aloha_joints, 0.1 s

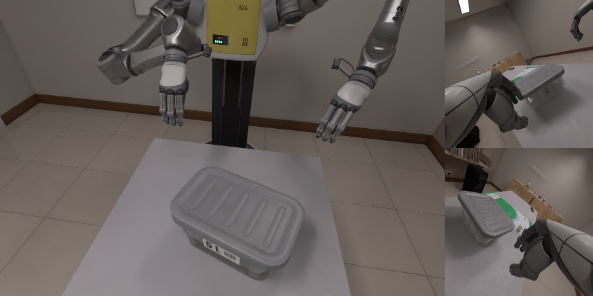R joints 56 36 -47 119 30 -98 65, 659 -81 253, 13 1 -99, 99 8 13, 36, tips 14 25 134, 25 77 135, 6 77 136, -11 78 132. L joints 125 73 -146 101 -149 -8 -85, 658 323 255, 21 -24 -95, -87 40 -29, 37, tips 14 -24 134, 25 -77 135, 7 -77 135, -11 -77 131. Torso joints 682. Camera 1261 119 652, -77 -9 -63, -15 99 3
[2.180, 1.282, -2.546, 1.762, -2.597, -0.139, -1.491, 0.36, 0.014, -0.024, 0.134, 0.025, -0.077, 0.135, 0.007, -0.077, 0.135, -0.011, -0.077, 0.131, 0.985, 0.620, -0.812, 2.078, 0.526, -1.719, 1.141, 0.35, 0.014, 0.025, 0.134, 0.025, 0.077, 0.135, 0.006, 0.077, 0.136, -0.011, 0.078, 0.132, 0.682]

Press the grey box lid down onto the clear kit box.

done
